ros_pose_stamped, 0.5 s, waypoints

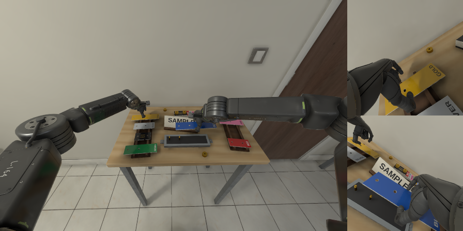R 539 -116 109, 0 15 -99, 100 -2 0, 29, tips 13 12 91, 13 68 92, 5 38 54, -8 35 49, -17 32 46. L 713 162 48, 1 -15 -99, -100 -7 0, 32, tips 13 -9 91, 13 -70 92, 5 -37 62, -8 -34 55, -18 -33 50. Base. Camera 140 -2 506, 77 -2 -64, -2 -100 0
right_pose: {position: {x: 0.5387, y: -0.1156, z: 0.1094}, orientation: {x: -0.713, y: -0.697, z: -0.054, w: 0.054}}
right_gripper: {position: 0.0286}
right_thumb: {thumb_x: 0.0134, thumb_y: 0.0116, thumb_z: 0.0911}
right_index: {index_x: 0.0134, index_y: 0.0677, index_z: 0.0916}
right_middle: {middle_x: 0.0050, middle_y: 0.0377, middle_z: 0.0541}
right_ring: {ring_x: -0.0079, ring_y: 0.0346, ring_z: 0.0492}
right_little: {little_x: -0.0169, little_y: 0.0318, little_z: 0.0456}
left_pose: {position: {x: 0.7134, y: 0.1619, z: 0.0482}, orientation: {x: 0.728, y: -0.681, z: 0.057, w: 0.053}}
left_gripper: {position: 0.0320}
left_thumb: {thumb_x: 0.0129, thumb_y: -0.0087, thumb_z: 0.0915}
left_index: {index_x: 0.0129, index_y: -0.0702, index_z: 0.0921}
left_middle: {middle_x: 0.0050, middle_y: -0.0366, middle_z: 0.0625}
left_ring: {ring_x: -0.0084, ring_y: -0.0338, ring_z: 0.0553}
left_little: {little_x: -0.0183, little_y: -0.0329, little_z: 0.0498}
base: {forward: 0.0000, left: 0.0000, turn_left: 0.000}

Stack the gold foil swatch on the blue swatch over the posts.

right_pose: {position: {x: 0.5307, y: -0.0672, z: 0.1088}, orientation: {x: -0.704, y: -0.706, z: -0.056, w: 0.058}}
right_gripper: {position: 0.0133}
right_thumb: {thumb_x: 0.0133, thumb_y: 0.0154, thumb_z: 0.0901}
right_index: {index_x: 0.0140, index_y: 0.0625, index_z: 0.0905}
right_middle: {middle_x: 0.0050, middle_y: 0.0377, middle_z: 0.0540}
right_ring: {ring_x: -0.0080, ring_y: 0.0348, ring_z: 0.0488}
right_little: {little_x: -0.0164, little_y: 0.0318, little_z: 0.0460}
left_pose: {position: {x: 0.7134, y: 0.1620, z: 0.0481}, orientation: {x: 0.728, y: -0.681, z: 0.057, w: 0.053}}
left_gripper: {position: 0.0324}
left_thumb: {thumb_x: 0.0129, thumb_y: -0.0090, thumb_z: 0.0918}
left_index: {index_x: 0.0132, index_y: -0.0703, index_z: 0.0921}
left_middle: {middle_x: 0.0049, middle_y: -0.0366, middle_z: 0.0624}
left_ring: {ring_x: -0.0085, ring_y: -0.0338, ring_z: 0.0556}
left_little: {little_x: -0.0175, little_y: -0.0329, little_z: 0.0492}
base: {forward: 0.0001, left: 0.0001, turn_left: 0.000}
